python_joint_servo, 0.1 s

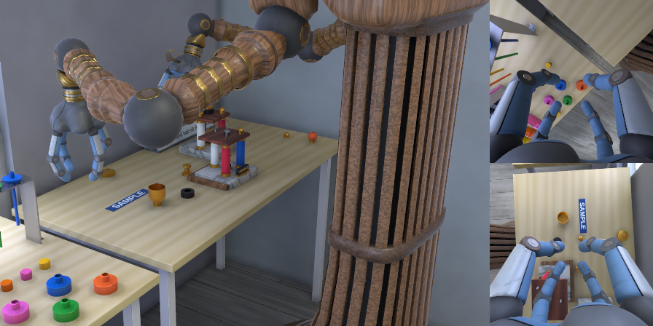R joints 34 65 -80 106 81 -82 107, 627 47 266, -5 45 -89, 75 -57 -33, 45, tips 0 -32 178, 32 0 179, 0 32 179, -33 1 179. L joints 100 78 -90 123 79 -96 112, 446 560 268, 0 0 -100, 0 -100 0, 69, tips 0 45 179, 44 0 179, 0 -44 179, -44 0 179. Torso joints 383. Base. Camera -778 1442 874, 58 -72 -37, -77 -63 2
right.servo_j([0.595, 1.127, -1.398, 1.843, 1.407, -1.424, 1.870])
right.gripper.move(0.045)
right.move_thumb(0.000, -0.032, 0.178)
right.move_index(0.032, 0.000, 0.179)
right.move_middle(0.000, 0.032, 0.179)
right.move_ring(-0.033, 0.001, 0.179)
left.servo_j([1.742, 1.355, -1.578, 2.148, 1.379, -1.681, 1.962])
left.gripper.move(0.069)
left.move_thumb(0.000, 0.045, 0.179)
left.move_index(0.044, 0.000, 0.179)
left.move_middle(0.000, -0.044, 0.179)
left.move_ring(-0.044, 0.000, 0.179)
torso.move(0.383)
base.move(0.000, 0.000, 0.000)

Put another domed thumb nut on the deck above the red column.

right.servo_j([0.491, 1.106, -1.345, 1.668, 1.515, -1.393, 1.594])
right.gripper.move(0.044)
right.move_index(0.033, 0.000, 0.179)
right.move_middle(0.001, 0.032, 0.178)
right.move_ring(-0.032, 0.001, 0.179)
left.servo_j([1.743, 1.354, -1.579, 2.148, 1.379, -1.680, 1.962])
left.gripper.move(0.070)
left.move_index(0.045, 0.000, 0.179)
left.move_middle(0.000, -0.045, 0.179)
